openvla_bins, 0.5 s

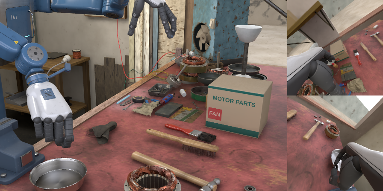R -252 151 1033, -1 94 35, 58 29 -76, 7, tips 24 45 154, 26 85 156, 9 62 93, -14 58 83, -31 58 75. L 27 -252 1365, -1 94 34, -96 -10 26, 136, tips 21 15 175, 30 -149 177, 6 -149 178, -18 -150 173, -40 -147 146. Camera 1452, 0 -94 -34

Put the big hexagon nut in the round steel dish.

146 164 70 129 110 121 0 128 129 128 128 128 128 128 129 128 128 129 127 128 128 128 128 128 128 128 128 128 255 128 128 128 128 128 128 128 128 128 128 128 128 128 128 128
